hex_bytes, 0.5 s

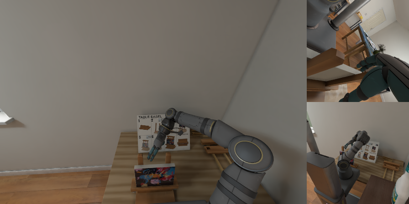R 10 508 308, -26 96 -10, -52 -23 -82, 75, tips 13 -5 105, 18 83 105, 3 84 106. Base. Camera 782, 0 53 85, 100 0 0

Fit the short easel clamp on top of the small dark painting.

82665582C93372DC4B0F1800800800800800800800800800800800800
